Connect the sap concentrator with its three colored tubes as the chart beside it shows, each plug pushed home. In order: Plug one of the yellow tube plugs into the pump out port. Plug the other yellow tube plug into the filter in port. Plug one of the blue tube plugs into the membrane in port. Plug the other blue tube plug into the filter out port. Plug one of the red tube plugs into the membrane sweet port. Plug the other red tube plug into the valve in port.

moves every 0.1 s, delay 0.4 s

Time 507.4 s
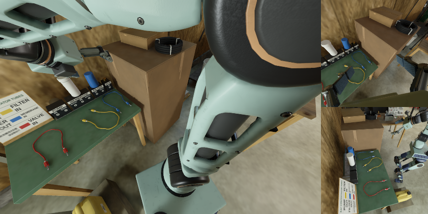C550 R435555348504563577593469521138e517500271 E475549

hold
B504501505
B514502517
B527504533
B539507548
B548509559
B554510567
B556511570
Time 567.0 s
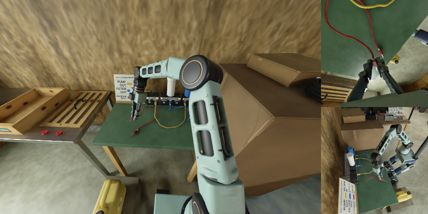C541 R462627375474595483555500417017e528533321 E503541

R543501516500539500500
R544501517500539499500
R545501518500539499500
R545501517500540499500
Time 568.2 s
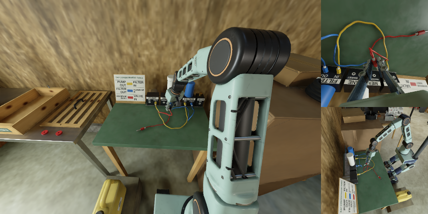C541 R520629396489595529407500464017e536516300 E503541

R508513517500507499500
R504508511501503499500
R501504506501501500500
hold
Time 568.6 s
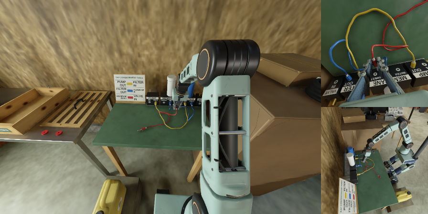C541 R534635405500595531400500502017e533521307 E503541

R499501501
hold
hold
hold
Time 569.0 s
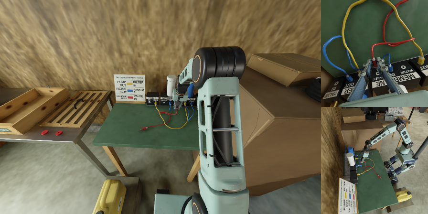C541 R536638409502595531400500507017e532525312 E503541

R502502504
R503503508
R503504511500501500500
R503504512
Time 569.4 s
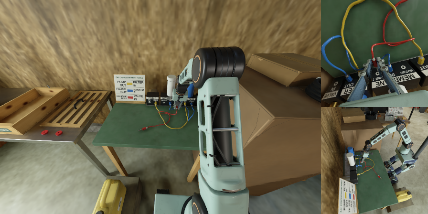C541 R535638410502595531400500507017e532525313 E503541

R502503512
R501501510
R501500508
R501500507
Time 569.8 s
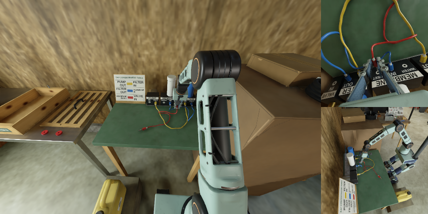C541 R537640414502595531400500508017e532528316 E503541

hold
R500500501
hold
hold
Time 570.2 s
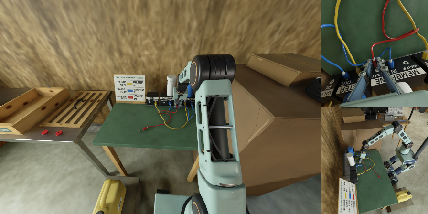C541 R537640417502595531400500508017e533530318 E503541

R500500506
R501500510
R501500512501500500500
R501500512
R501500513
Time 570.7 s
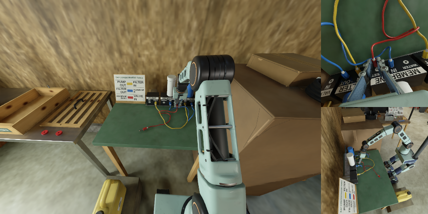C541 R537640418502595531400500508017e533531319 E503541

R501500515
R501499516
R501499514503500499500
R501499512
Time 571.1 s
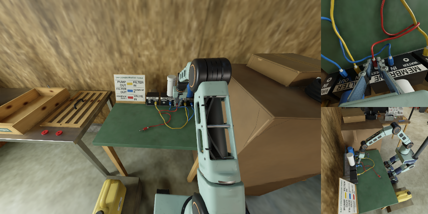C541 R537640421502595530400500508017e533533321 E503541

hold
hold
R501499508503500500500
R501500504
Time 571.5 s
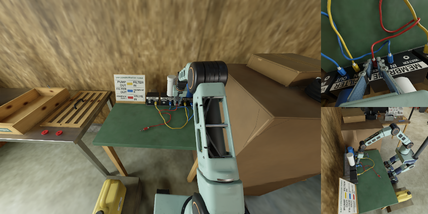C541 R537640424502596529400500508017e533536324 E503541

R501500501
R500500498
R500499498500500500500
hold
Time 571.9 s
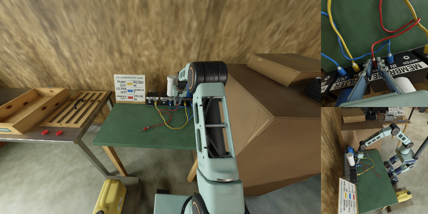C541 R537640424502595530400500508017e533536323 E503541

hold
R501500498500500500515
hold
hold
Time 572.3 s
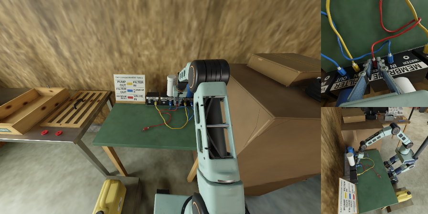C541 R537640423502595531400500508017e533534322 E503541

hold
R499500500
hold
hold
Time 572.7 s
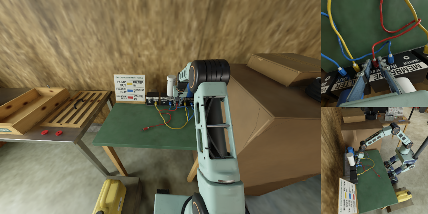C541 R538640423502595531400500508031e533534322 E503541

hold
R498491492500499500500
R496483484500497500500
R491477478501492499500
R486480474500486499500
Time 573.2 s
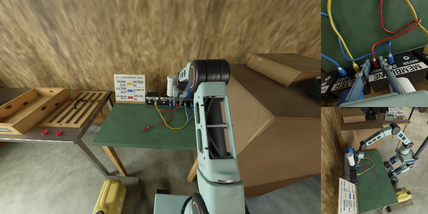C541 R538640423502595531400500508032e533534322 E503541

R479483471499478500500
R474488470499471500500
R469494470500466500500
R466499471500464501500
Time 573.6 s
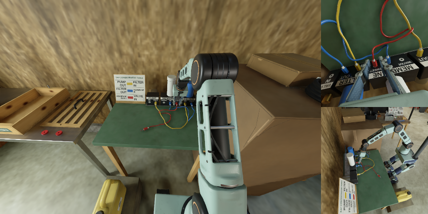C541 R535634417501595532400500502032e533528316 E503541

R466501473499463501500
R466501473499462500500
R466501473499462500500
R466501473499463500500
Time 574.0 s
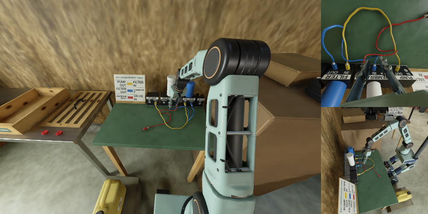C541 R524629405489595530407501462032e538520306 E503541

R467502473499463501500
R466502472499462501500
R467503473500463501500
R467505473500464500500
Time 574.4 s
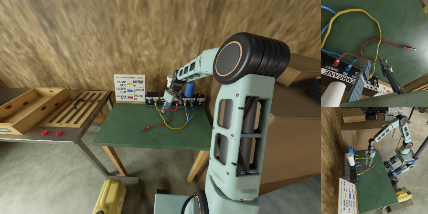C541 R509629393475595519442501419032e543519304 E503541

R470509475500466500500
R473512479499471500500
R480513484499478501500
R487512490500486501500
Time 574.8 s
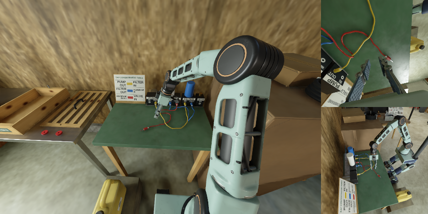C541 R494630381469595502494500400032e544521307 E503541

R494509494500492500500
R497505497
R499503499500499500500
hold
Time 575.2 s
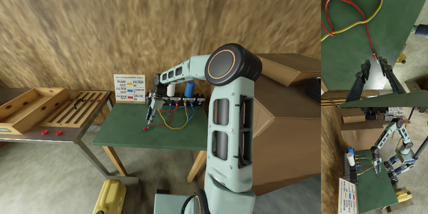C541 R482635372471595488539500408032e542527314 E503541

hold
hold
R497506500
R495514500
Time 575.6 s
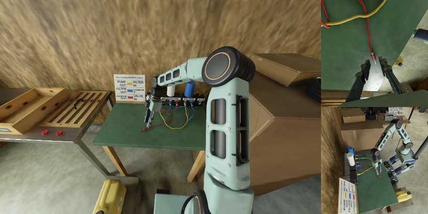C541 R481637370472595486544500410032e541528315 E503541

R494523500
R496527500
R498522500
R499514500
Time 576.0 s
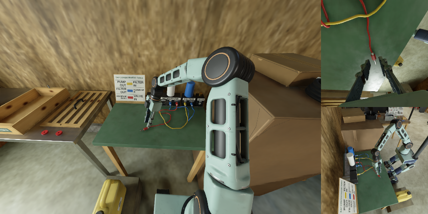C541 R480638371472595486544500410032e541528316 E503541

R499506500
hold
R500501500500499500490
R500501500500499500490
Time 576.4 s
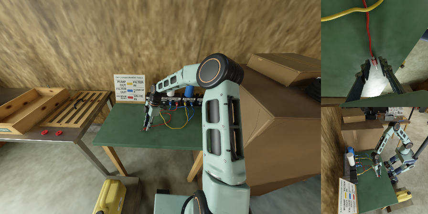C541 R478648370472595486544500410032e540533320 E503541

R500501499500500500469
hold
hold
hold
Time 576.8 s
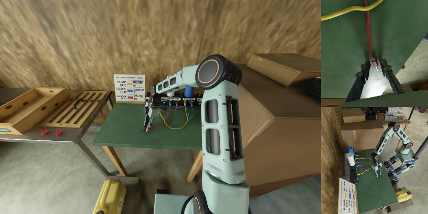C541 R478650371472595486544500410031e540533321 E503541

hold
hold
hold
hold
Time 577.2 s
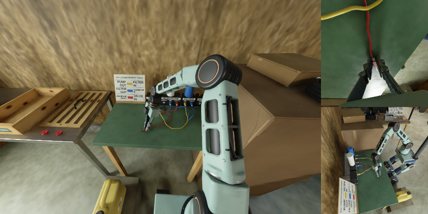C541 R478650370472595486544500410018e540533321 E503541

R500489500500501500500
R500476500500502500500
R501464500500503500500
R502459501500505500500
R506454502499507500500
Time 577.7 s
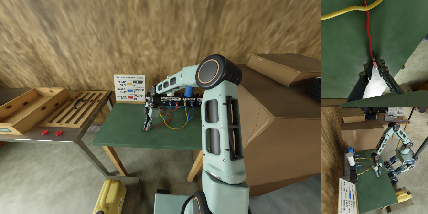C541 R478649370472595486544500410017e540533321 E503541

R511452502499510500500
R518456505499514500500
R526461507500518500500
R535468510500522500500
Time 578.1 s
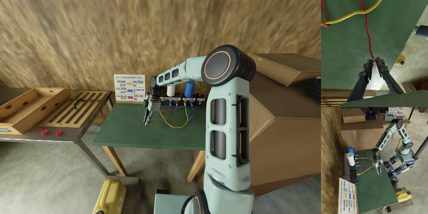C541 R480631371471595489537501407017e541524311 E503541

R541475512499525500500
R545481514499527500500
R548486514500528500500
R550490514500528500500
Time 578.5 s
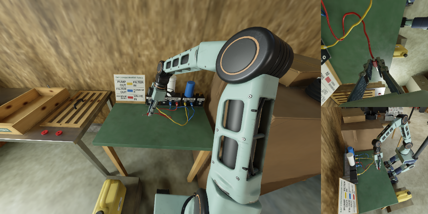C541 R488615373469595496515501401017e543518302 E503541

R550494514500528500500
R551498515500529499500
R550501514500528499500
R550505515500527499500
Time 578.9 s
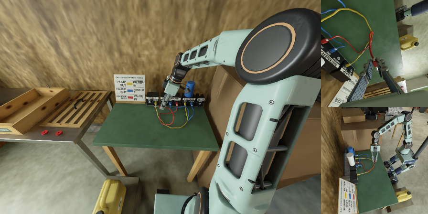C541 R508607378469595508475500403017e545512292 E503541

R550509514500527500500
R550513514500527500500
R548517514500526499500
R546520514500525499500
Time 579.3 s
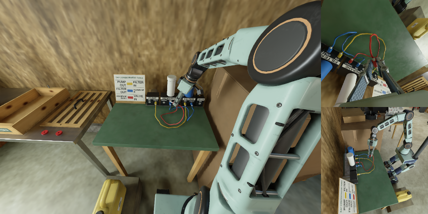C541 R531606384475595520437500422017e547511287 E503541

R545523513500524499500
R544525513500523499500
R543527513500522499500
R540529514500521499500
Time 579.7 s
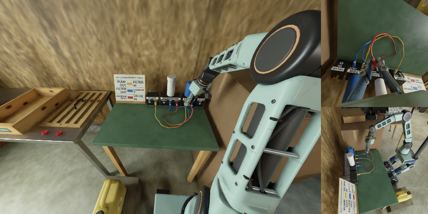C541 R552613390485595528412499453017e550512289 E503541

R536531516501518499500
R527530517501514499500
R519528518500510500500
R512522518500506499500
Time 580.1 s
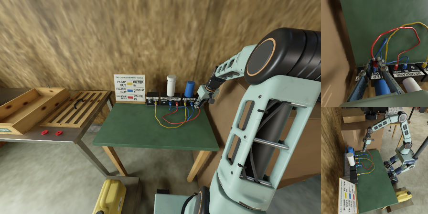C541 R572624395495595531401499486017e554516297 E503541

R506516515501503499500
R502508510
R501504505
hold
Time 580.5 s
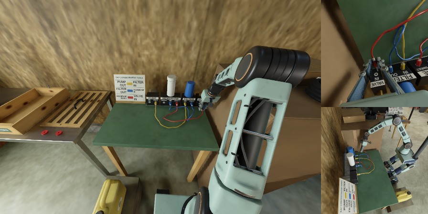C541 R583637402501595531400499505017e558524307 E503541

R500500501
hold
hold
hold
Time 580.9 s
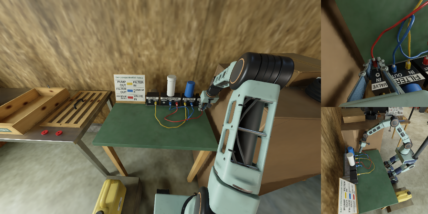C541 R584640406502595532400500507017e558529312 E503541

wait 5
R501500504
R503501508499500500500
R504501511
R504501512
R502500511
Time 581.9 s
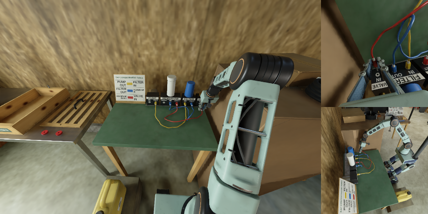C541 R584640406502595532400500507017e558529312 E503541

R501500510
R500500508
R500500506
R500500505
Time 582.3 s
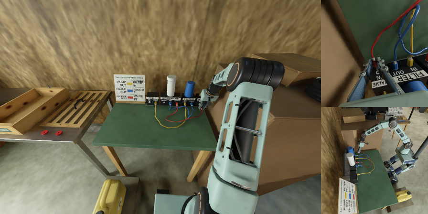C541 R586641411502595531400500507017e559532315 E503541

hold
R500500500
hold
hold
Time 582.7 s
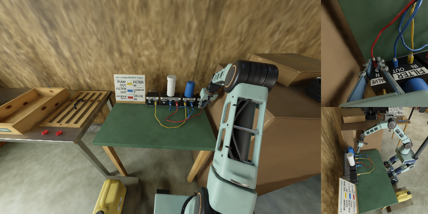C541 R586641414502595531400500507017e559534317 E503541

hold
R500500505
R500500510
R500500512501500500500
R500500513
R501500512
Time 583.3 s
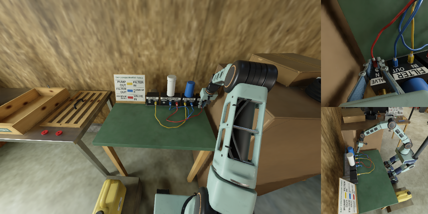C541 R586641415502595531400500507017e559535317 E503541

R501500515
R501500516
R501500515
hold
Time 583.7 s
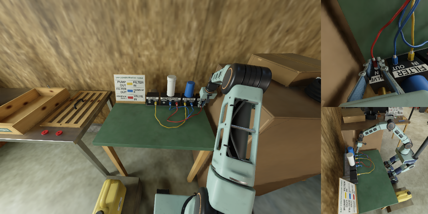C541 R586641418502595530400500507017e560537320 E503541

hold
R500500508
R500500504
R500500501
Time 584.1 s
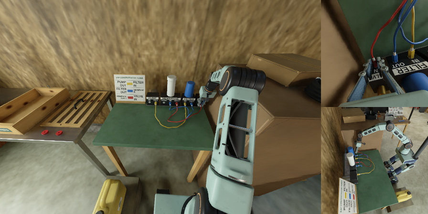C541 R586641421502596529400500507017e560540323 E503541

R500500498
hold
R500500498500499500500
hold
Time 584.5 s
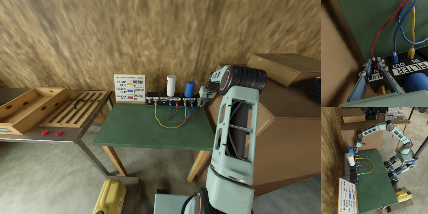C541 R586641420502595530400500507017e559539322 E503541

hold
R500500498499500500515
hold
hold
hold
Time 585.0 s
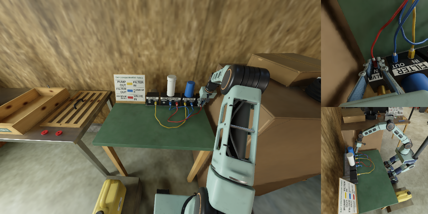C541 R586641420502595532400500507017e560538320 E503541

hold
hold
R499490493
R498480486500500500509
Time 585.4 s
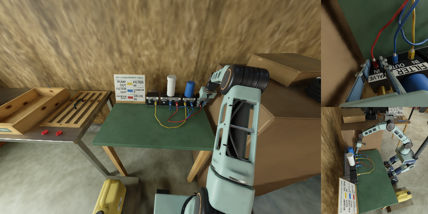C541 R586641419502595531400500507032e560538321 E503541

R495471479
R491470475500500500530
R485468471
R480468468499500500540
R474470466498500501531
